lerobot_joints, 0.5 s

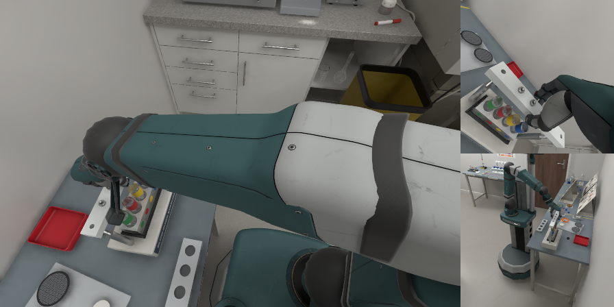R joints -81 -1 115 27 -17, 130 484 1034, 19 3 -98, -9 100 2, 27, tips 15 27 124, 24 68 125, 7 69 124. Torso joints 525. Base. Camera 7 190 1462, 51 13 -85, 25 -97 0
{"j1.pos": -81.2, "j2.pos": -1.3, "j3.pos": 115.1, "j4.pos": 26.9, "j5.pos": -17.4, "grip.pos": 28, "thumb_x.pos": 15.3, "thumb_y.pos": 27.1, "thumb_z.pos": 123.7, "index_x.pos": 23.8, "index_y.pos": 68.4, "index_z.pos": 125.2, "middle_x.pos": 6.6, "middle_y.pos": 69.3, "middle_z.pos": 124.3, "t1.pos": 525.3, "forward.pos": 0.0, "left.pos": 0.0, "turn_left.pos": 0.0}

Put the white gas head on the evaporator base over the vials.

{"j1.pos": -81.2, "j2.pos": -0.1, "j3.pos": 117.6, "j4.pos": 23.3, "j5.pos": -17.4, "grip.pos": 12, "thumb_x.pos": 17.4, "thumb_y.pos": 45.3, "thumb_z.pos": 118.3, "index_x.pos": 22.3, "index_y.pos": 56.8, "index_z.pos": 122.3, "middle_x.pos": 6.1, "middle_y.pos": 63.0, "middle_z.pos": 122.1, "t1.pos": 525.4, "forward.pos": 0.0, "left.pos": 0.0, "turn_left.pos": 0.0}
